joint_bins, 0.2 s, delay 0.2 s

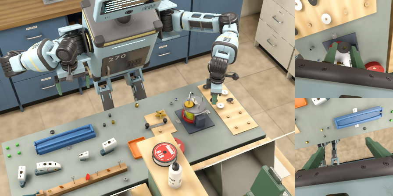R joints 145 66 -83 117 -63 114 -123, 374 -333 288, 0 -1 -100, -1 -100 1, 110. L joints 132 46 -104 92 -79 88 -76, 546 276 133, 0 0 -100, 86 -51 0, 35. Torso joints 414. Base. Camera 1603 -481 1424, -65 26 -71, 39 92 -2

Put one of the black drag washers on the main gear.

128 128 128 128 128 128 128 255 135 116 134 135 137 131 171 57 128 128 128 128
